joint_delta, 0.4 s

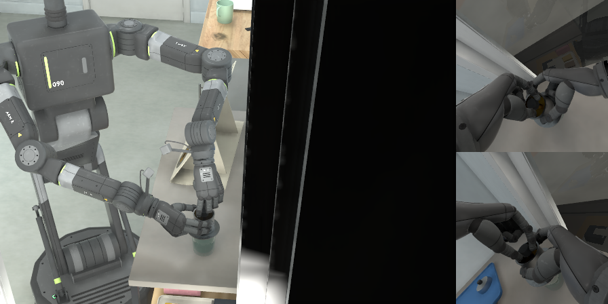R joints 54 -5 -62 45 65 -9 55, 621 203 131, 7 94 -34, 100 -7 0, 52, tips 17 14 125, 24 81 125, 7 82 125, -10 43 56, -22 42 51. L joints 86 38 -96 77 70 -50 34, 620 201 157, -2 1 -100, -97 24 2, 4, tips 4 -32 126, 28 -57 125, 6 -44 71, -9 -40 64, -21 -40 57. Torso joints 381. Base. Camera 1769 -350 1311, -70 38 -60, 46 89 3

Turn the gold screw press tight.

R498503501505498499501485t502531493i498481497m499483496r500499500l501500500 L499500500498500503498511t508506499i492488500m500500500r500500500l500500500 B500500500
